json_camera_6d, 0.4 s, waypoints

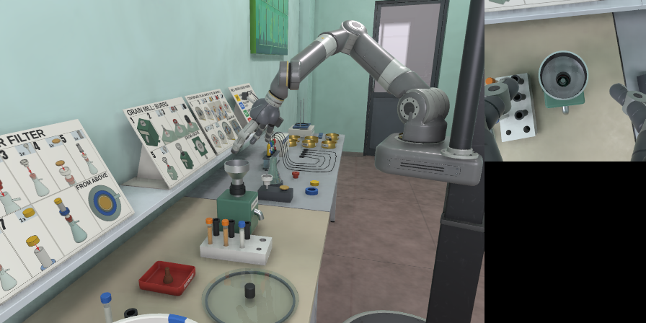R 13 -64 1219, -48 74 47, 46 -25 85, 112, tips 0 -69 176, 30 124 157, 0 66 178, -30 123 159. Camera 1397, -2 -96 -28
{"arm": {"position": [0.013, -0.064, 1.219], "rotation": [-0.747, -0.629, 0.215, 0.456, -0.250, 0.854], "gripper": 0.112, "thumb": [0.000, -0.069, 0.176], "index": [0.030, 0.124, 0.157], "middle": [0.000, 0.066, 0.178], "ring": [-0.030, 0.123, 0.159]}}

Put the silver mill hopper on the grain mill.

{"done": true}
